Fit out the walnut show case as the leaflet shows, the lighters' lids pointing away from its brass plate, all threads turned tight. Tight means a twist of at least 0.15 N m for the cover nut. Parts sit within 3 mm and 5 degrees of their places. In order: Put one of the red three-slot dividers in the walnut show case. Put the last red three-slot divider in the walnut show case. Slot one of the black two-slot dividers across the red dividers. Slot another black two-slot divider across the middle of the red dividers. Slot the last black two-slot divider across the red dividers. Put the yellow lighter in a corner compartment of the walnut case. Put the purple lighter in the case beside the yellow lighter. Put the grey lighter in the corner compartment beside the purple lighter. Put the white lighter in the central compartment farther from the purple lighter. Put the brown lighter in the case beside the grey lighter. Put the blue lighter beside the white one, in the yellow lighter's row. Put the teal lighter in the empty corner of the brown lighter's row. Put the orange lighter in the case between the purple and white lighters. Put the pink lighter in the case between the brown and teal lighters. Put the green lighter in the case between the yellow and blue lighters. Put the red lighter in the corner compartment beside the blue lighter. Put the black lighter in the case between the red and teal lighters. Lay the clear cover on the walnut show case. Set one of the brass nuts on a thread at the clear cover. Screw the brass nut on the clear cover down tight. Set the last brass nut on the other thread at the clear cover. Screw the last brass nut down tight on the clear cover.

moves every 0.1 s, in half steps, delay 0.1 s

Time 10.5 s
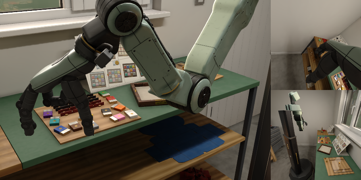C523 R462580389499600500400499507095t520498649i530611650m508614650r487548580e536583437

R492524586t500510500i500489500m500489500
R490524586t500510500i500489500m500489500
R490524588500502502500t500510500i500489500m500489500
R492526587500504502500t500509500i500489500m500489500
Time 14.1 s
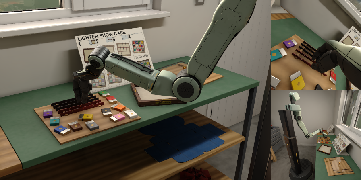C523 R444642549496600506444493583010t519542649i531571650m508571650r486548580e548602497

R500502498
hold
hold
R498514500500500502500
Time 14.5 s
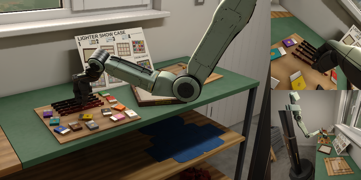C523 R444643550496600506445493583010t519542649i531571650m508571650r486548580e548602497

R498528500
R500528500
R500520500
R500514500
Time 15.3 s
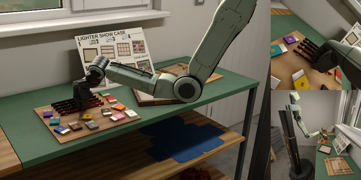C523 R444649550495600507445492583010t519542649i531571650m508570650r486548580e549602497

Rt500503500i500497500m500498500
Rt500506500i500494500m500495500
Rt500506500m500495500
Rt500506500i500494500m500495500
R500500500t500502499i499498499m500499499
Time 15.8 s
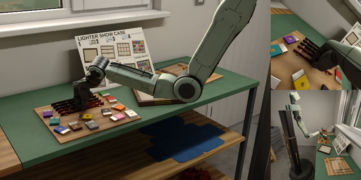C523 R444650550495600506445492583001t519546649i531566651m508566650r486548580e549602497

Rt501506497i499496498m500498498r500500499
Rt502511495i498495497m500496497r500500496
Rt502514496i498494498m500495498
Rt502512496r500500496
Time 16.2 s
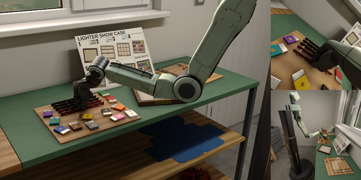C523 R444650550495600506445492583000t519548648i531565650m509566649r486548577e549602497

Rm499495498r500500497
R502480502i499493497r500500497
R502454502r500501497
R526440517502504500500r500501497
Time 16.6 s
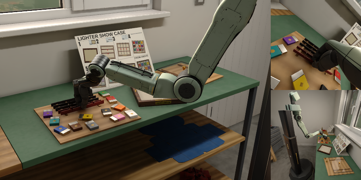C523 R444645550495600507445492583000t519548648i531565650m508566649r486549573e549602497

R559440540502508500500
R585456557500512498500i499494498r500501497
R596474563500514498500
R602490567500514498500
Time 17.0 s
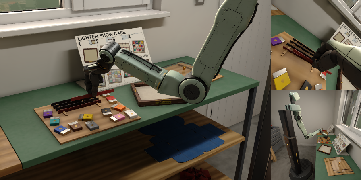C523 R463635563496600508453491588000t519548648i531565650m508566649r486550569e557605498

R602494567502514498500r500501498
R602496567502514498500
R603498569502514498500
R603500569502516498500
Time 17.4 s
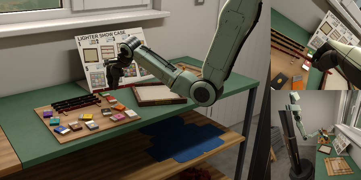C523 R483634576497600508461491592000t519548648i531565650m508566649r486551568e567607497

R600502567502516498500
R600504567502514498500
R600504567502514498500
R600506567502516498500
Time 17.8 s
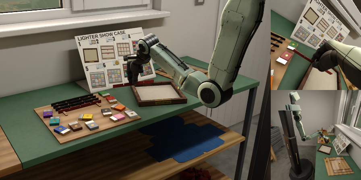C523 R505634590498600509471491595000t519548648i531565650m508566649r486551568e574608497

R600510565502516498500
R591516560502512498500
R576520552504510498500
R548526533502508498500
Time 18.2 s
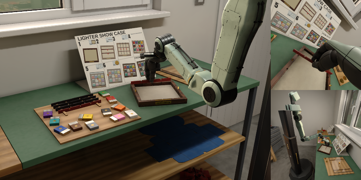C523 R525638604500600510480490597000t519548648i531565650m508566649r486551568e577608498

R519530512
R502522504
hold
R498500500502500500500
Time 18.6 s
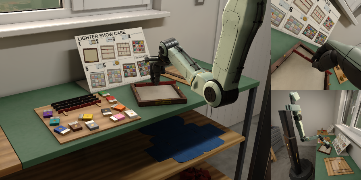C523 R528642605501600510482490598000t519548648i531565650m508566649r486551568e578609498

hold
hold
R500506498500502500500
R500514498500504498500
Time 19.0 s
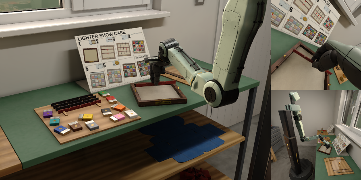C523 R528643605501599510482490598000t519548648i531565650m508566649r486551568e578609497

R500516498500504498500t501511497r500501500
hold
R500504500
hold
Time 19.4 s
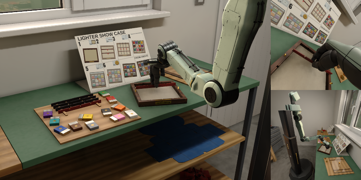C523 R528645605502599510484490598000t519548649i531565650m508566649r486552568e578609497

hold
R500500498
R500502498
hold
R498504500
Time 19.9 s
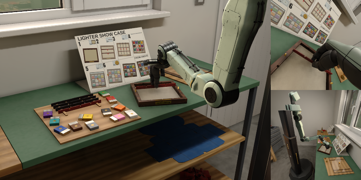C523 R528645605502599510484490598000t519548649i531565650m508566649r486552568e578609497

R496506500
R498504500500500502500
R498502500
hold
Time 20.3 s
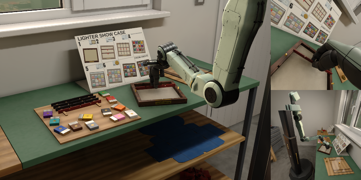C523 R527646605501599510484490598000t519548649i531565650m508566649r486552568e578609497

R500502500
hold
R500502498
R502502498
R502502500500500502500
